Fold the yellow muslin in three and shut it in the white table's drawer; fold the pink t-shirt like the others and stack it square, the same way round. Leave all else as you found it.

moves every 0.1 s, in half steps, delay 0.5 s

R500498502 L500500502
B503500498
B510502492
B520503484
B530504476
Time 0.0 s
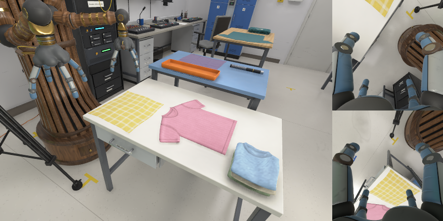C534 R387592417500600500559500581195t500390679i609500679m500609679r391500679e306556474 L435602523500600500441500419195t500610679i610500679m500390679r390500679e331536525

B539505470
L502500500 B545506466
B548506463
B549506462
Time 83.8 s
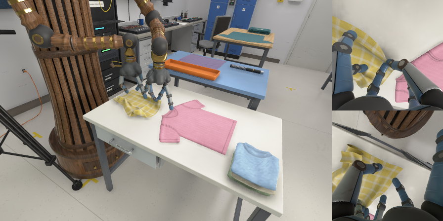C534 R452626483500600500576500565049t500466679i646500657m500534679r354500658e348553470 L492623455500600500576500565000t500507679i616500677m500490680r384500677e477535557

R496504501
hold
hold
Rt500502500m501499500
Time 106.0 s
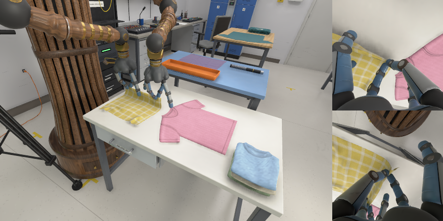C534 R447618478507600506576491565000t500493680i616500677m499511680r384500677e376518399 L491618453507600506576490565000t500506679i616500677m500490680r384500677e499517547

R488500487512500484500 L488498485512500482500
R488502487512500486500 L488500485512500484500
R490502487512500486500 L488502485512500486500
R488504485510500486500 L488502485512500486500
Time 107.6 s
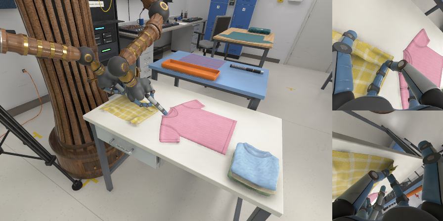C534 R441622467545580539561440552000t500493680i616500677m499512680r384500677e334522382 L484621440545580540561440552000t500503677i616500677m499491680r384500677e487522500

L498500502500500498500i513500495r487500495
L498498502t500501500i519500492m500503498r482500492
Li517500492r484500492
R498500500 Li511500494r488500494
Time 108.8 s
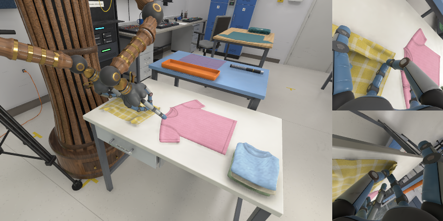C534 R438624464551574544556433548000t500493680i616500677m499512680r384500677e329521380 L482624437551574544556433548000t500508677i630500670m499491679r370500670e481523492

Rt500528480m501460469 L498498500i501500499r499500500
R498498500t500519486i508500496m501471478r492500496 Lt500504500i505500497m500499499r496500497
R496498501t500499495i517500491m501493492r480500488 L496498501t500512501i511500492m500491500r490500493
R496498501t500486499i527500482m501509498r479500487 L496498499t500517501i513500490m500485501r487500490
R498498498t500484500i522500484m501512500r484500489 Lt500513501i510500492
R498498498t500485502m500514503r487500490 L498498500t500506501r495500495
R496498501t500495501m500507502r491500493 L496498501m500497500r498500498
R496498501r494500495 L496498501
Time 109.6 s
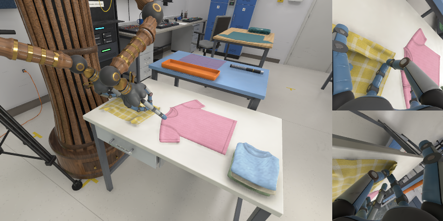C534 R438624464551574544556433548000t500493679i620500675m499512680r380500675e329521380 L482624437551574544556433548000t500509677i634500667m500490678r367500667e481523492

Rm500499500 L498498498t500499500m500501500
R498498498t500501500m500499500 L498498498
Ri501500500
L498498502t500499500
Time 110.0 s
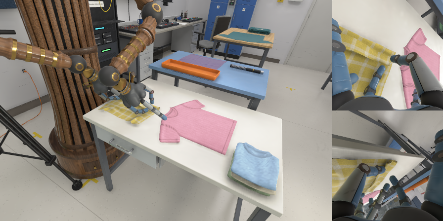C534 R438624464551574544556433548027t500476679i644500658m500523679r358500661e328521380 L481624436551574544556433548029t500524679i646500658m500476679r355500658e480523491

hold
hold
R499498504498500502500t500503500m500497500 L500496502498500502500t500498500m500503500
R501496506497498505500t500505500m500495500 L501494504497500505500t500495500m500506500
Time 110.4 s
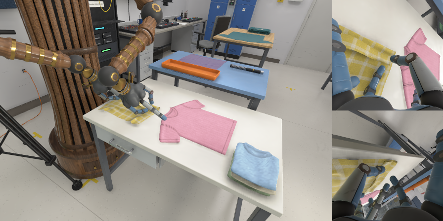C534 R437624463551574544556433548026t500477679i645500657m500523679r354500657e328520380 L481624436551574544556433548028t500524679i646500658m500476679r354500657e480523491

R503492508493498507500t500505500m500495500 L505492509493498509500
R505490509489498512500t500504498m500495497r501500501 L508492513489496512500m500503499
R506490513486496516500t500510495i497500503m500485492r506500505 L508490515486496514500t500494497i499500501m500510495r502500502
R508490511484496516500t500503499i499500500m500496498r500500501 L508490515484496516500t500498500i500500499m500502500r499500500
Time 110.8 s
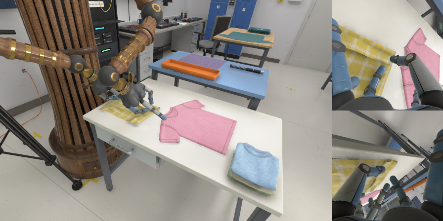C534 R437624463551574543556433548026t500477679i646500657m500522679r354500657e328520379 L481624436551574544556433548026t500523679i646500658m500477679r354500657e480523491

R508492513482496519500t500506497i497500502m500491496r504500503 L510490515484496518500t500496498i499500501m500506497r502500501e534494556
R508494513482496519500t500509494i494500505m500487492r508500506 L510492515484496518500t500492496i496500504m500512493r505500504e530494556
R508494513482494519500i492500506r508500506 L510494515482494519500t500501501i504500497m500498501r499500499e524498561
R506496511482494519500t500493504i504500497m500510506r494500495 L510496513482494519500i503500497r495500496
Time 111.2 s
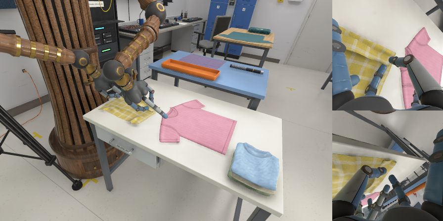C534 R438622464545580540560440553012t500484678i646500658m500516677r355500658e332520379 L481622438545580539560441554016t500518679i646500658m500482679r354500658e484523497

R506498511482496519500r491500493 L510496513482496519500r495500496
R505498509482496519500t500494504 L508498513484496518500t500502501i502500498r496500496
R506498511482496517500 L506500513484496518500
R504502512484496514500 L506502513484496516500r498500498
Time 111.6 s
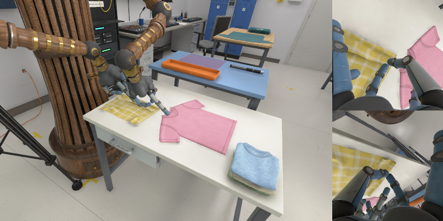C534 R440621467532590530565456562000t500491674i641500662m500506673r362500663e344518381 L483621440532590529565457562000t500510675i643500661m500493674r361500664e491522511

R503506510484496514500e565488530 L508504513484496514500r496500496
R503508508484496514500 L506508511484494514500
R503510508484496514500 L505510509486494514500
R503510506486496514500 L505510507486496514500
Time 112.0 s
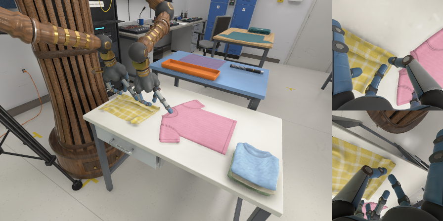C534 R441621468518597518567475569012t500484679i646500658m500515678r354500658e360515384 L485621443518597518568475569012t500516679i643500660m500485678r356500660e495522525

R501510504491498509500 L501512506489498510500
R498512502495498505500 L498512502
R496512501 L496512501
R498512498 L496512501500500500500
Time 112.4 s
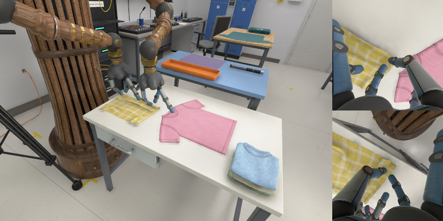C534 R441623470506600507567491574013t500484679i646500657m500516679r354500658e373513391 L486623445506600507567491574012t500516679i644500659m500485678r357500660e494523539

R498512500 L498510500
R498510500 L500508500
R498506500 L500506502
R498504502 L498504502
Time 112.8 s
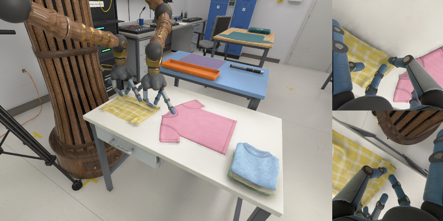C534 R442626471500600500566500575013t500484679i646500657m500516679r354500658e381513397 L487626445500600501566499575012t500516679i644500659m500484678r357500660e493525545

hold
Lm501499501
hold
hold
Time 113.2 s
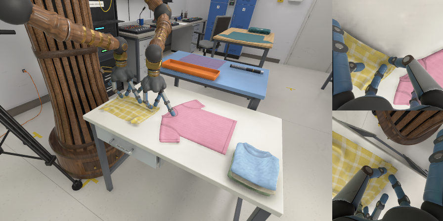C534 R442629470500600500566500575013t500484679i646500657m500516679r354500658e381514398 L487629445500600501566499575012t500516679i644500659m500484678r357500660e492526544

R496502499t500493500m500506500 L496500499t500506500m501492501
R494502497t500485500m500512500 L494500497t500512500m501484501
R493502495t500477500m500518500 L493500495t500516500m501476500
R493500495t500473500m500521501 L495500495t500517500m500471500
R493500495t500472499m500519500 L493500495t500517500m500469499
R493500495t500473498m500517500 L493498495t500517500m500469498
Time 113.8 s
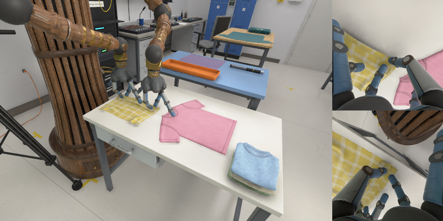C534 R442629470500600500566500575012t500484678i646500657m500516679r354500658e381515399 L487629445500600500566500575012t500516679i644500659m500485678r357500660e492526544

R493500495t500481498m500513500 L493498495m500476498
R493500495t500498501m500510500 L495500495m500490500
R493500495t500510503m500507501 L495498495m499509503
R495500497t500512503m500505501 L494498497m499515503
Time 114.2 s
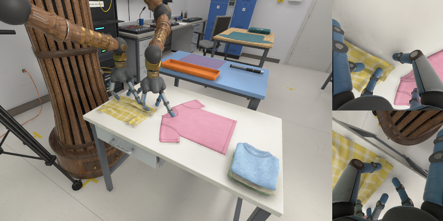C534 R441629469500600500566500575058t500458677i646500657m500536679r354500658e380515398 L486629444500600500566499575056t500536679i644500659m501460677r357500660e491526543

R495500497t500510501 L494498497m499514502
R495502497t500507501m500499501 L495500497m500510501
R495502495m500497500 L495502497500500500500m500507500
R493502495m500496500e499494494 L495502497m500505500
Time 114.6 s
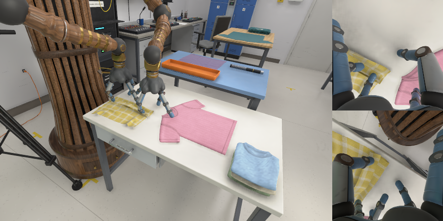C534 R440629468500600500566500575091t500439677i646500657m500550678r354500658e379515397 L485629443500600501566499575095t500550679i644500659m501435676r357500660e491526542

R493502495m500496500 L495500497
R495502495 L495500497m500501501
R493502495t500497501m500499500 L495500495m500499501
R493502495t500496501 L495500495m500498501
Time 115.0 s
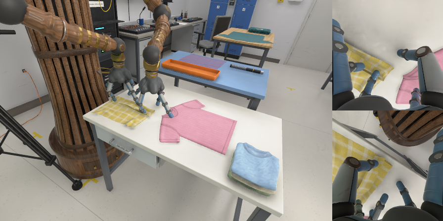C534 R439629467500600500566500575082t500452679i646500657m500553679r354500658e378514396 L484629442500600500566500575080t500550679i644500659m500451679r357500660e491527541

R493502493t500495501 L495500495m500497501
R493502493t500495501 L495500497m500496501
R493502495t500495501 L494500497m499495501
R493502495t500495501 L493500495m499494501
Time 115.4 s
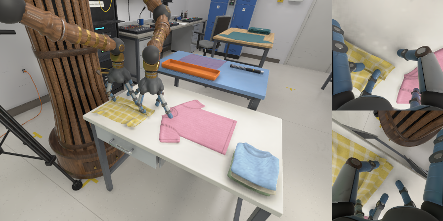C534 R438629466500600500566500575075t500455679i646500657m500549679r354500658e378513395 L484629441500600500566500575076t500550679i644500659m500455678r357500660e491527540

R493502493 L493500495m499494501
R495502493t500496501 L495500497m500494501
Lm500495501
hold
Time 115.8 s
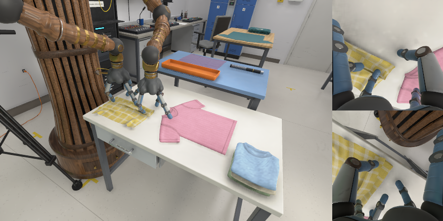C534 R437629465500600500566500575077t500452679i646500657m500549679r354500658e377513394 L483629440500600500566500575076t500550679i644500659m500454679r357500660e490527539

hold
R496498499t500505500m500494500 L496498499t500495500i502500498m500505500r497500497
R496494499t500511500m500488500 L496494499t500489500m500511500
R498488498t500513500m500488500 L496486499t500489500m500512500
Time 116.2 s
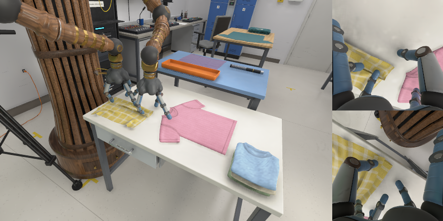C534 R437629464500600500566500575079t500450679i646500657m500549679r354500658e376513393 L482629439500600500566500575080t500550679i644500659m500450679r357500660e490527538

R496482499t500505500m500496500 L498480498t500489500i502500498m500512500
R496480499t500507497i498500501m500489496r502500502 L496478499t500494498i501500499m500510497r497500498
R495480497t500503500i499500500m500497500r499500500 L494478497t500499500i502500498m500502500r496500496
R493480495500502500500t500505498i499500500m500493497r501500501 L493480493500502500500t500498499m500504498r497500497
R490480489500504500500t500513495i495500504m500482492r504500503 L491482491500504500500t500489496i500500499m500516494r503500502
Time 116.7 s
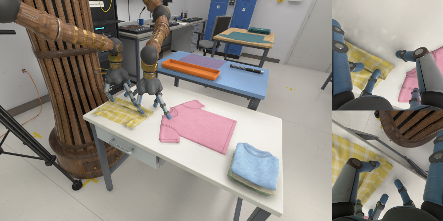C534 R436628464500600500566500575064t500458679i646500657m500542679r354500658e376513393 L482628439500600500566500575066t500542679i644500660m500457679r358500661e490527538

R490482485500506500500t500500501i502500499m500499500r500500499 L488482487500506500500t500501500i503500497m500499500r499500499
R488482484500506500500t500505498i499500502m500492497r500500499 L485482482500506500500t500495498i502500498m500509497r502500502
R485484480500506500500t500494503i503500498m500510505r497500497 L483482478500504500500t500505503i503500497m500492504r497500498
R482484474500504500500t500496502r497500498e485484478 L481482476500504500500i503500497
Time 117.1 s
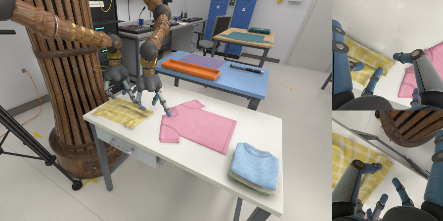C534 R436624463500600500566500575049t500465678i644500659m500534678r354500658e375511390 L481624438500600500566500575050t500535678i643500661m500466678r356500659e491526538

R480484470500504500500 L480484470500506500500i506500494
R478486469500506500500i501500499r495500496 L478486469500506500500t500501501
R478488469r495500495 L476486469500504500500
R480488470500504500500r496500496 L478486469500504498500
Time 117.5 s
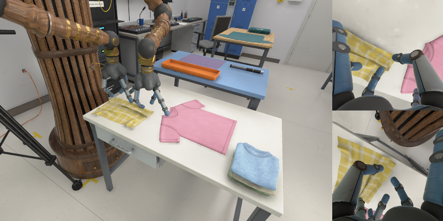C534 R434620459500600500569500572034t500472676i644500659m500525674r361500664e372510387 L479620435500600500569500572037t500530676i640500663m500474675r356500659e492525536

R485492476r497500497 L482490474
R488494484i502500498r497500497 L488494484500502500500
hold
R498498498
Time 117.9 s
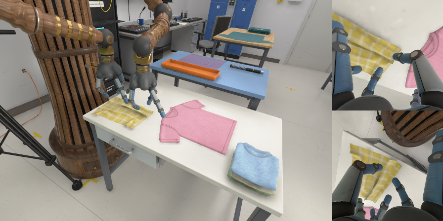C534 R430617453501600500572499569047t500467679i645500659m500533678r357500661e367507381 L475617428500600500572500569047t500534679i640500663m500467679r354500657e492525529

R500500500500502500500r497500497
Rr497500497 L498498500
Rr497500497
R496502499r494500494 L496502499
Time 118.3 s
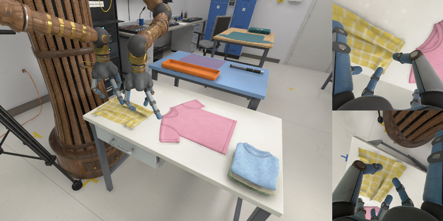C534 R427615448501600500573499568047t500466679i644500659m500533678r358500662e362505377 L472615423500600501574500568047t500534679i640500663m500467679r354500657e492525523

R494506497498498500500 L496506499500498500500
R493510493498496500500r493500494 L495510497
R492514489500496500500 L494514497498496500500
R490518489500494500500r496500497 L494516497498494498500
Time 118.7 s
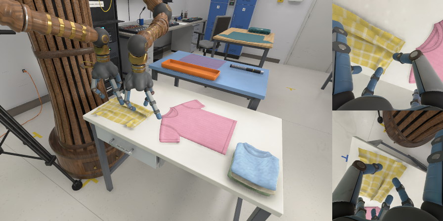C534 R427615448500600500574499568047t500466679i644500659m500533678r361500663e362505377 L472615423500600501574500568047t500534679i640500663m500467679r354500657e492525523

R491518491500494500500r497500497 L494518497500494498500
R493518491500494500500 L494518497500494500500
R493516493500496500500r499500499 L495516497500494500500
R495516497500496500500 L498516498500496500500
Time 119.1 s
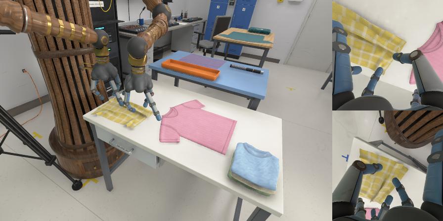C534 R426617447500600500572500569047t500466679i644500659m500533678r358500661e361505377 L471617422500600501573500569047t500534679i640500663m500467679r354500657e491525522

R496516499500496500500e504500501 L496516499500496500500e497502490
R496516501e504500501 L496514501
R498514500500498498500 L498514500
R498514500 L498514500
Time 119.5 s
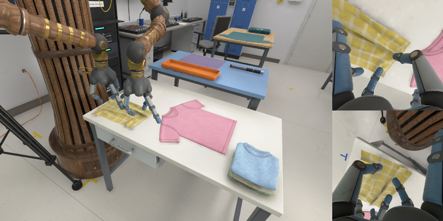C534 R425622444500600500569500572047t500466679i644500659m500533678r354500658e360506377 L470622421500600500569500572047t500534679i640500663m500467679r354500657e489527521

R498514500500500500500 L498512500
R498512502 L500510502
R498510502 L498510502
R498508500 L498508500
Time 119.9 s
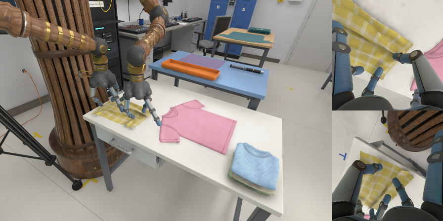C534 R425626444500600500568500574047t500466679i644500659m500533678r354500658e361506378 L470625421500600501568500574047t500534679i640500663m500467679r354500657e488528520

R498504500 L498504500
Rm500501501
hold
Rt500499501
